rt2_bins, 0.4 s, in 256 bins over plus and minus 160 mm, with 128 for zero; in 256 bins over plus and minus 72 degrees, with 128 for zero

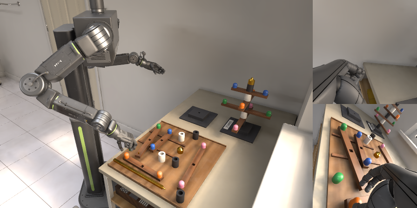R 168 -358 66, -2 1 -100, 99 15 -2, 31, tips 13 17 104, 22 62 105, 4 59 105, -9 35 49, -19 34 45. L 368 259 201, 61 -61 -51, -63 -76 15, 81, tips 13 10 103, 18 -89 104, 3 -90 105, -11 -90 102, -24 -88 86. Base. Camera 257 -1152 742, 5 87 -49, 100 -6 -1

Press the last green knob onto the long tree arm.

0 136 164 124 128 127 145 135 128 129 128 127 126 128 128 128 128 128 127 131 128 128 130 128 128 128 128 128 128 0 128 128 128 128 128 128 128 128 128 128 128 128 128 128 128 128 128 128
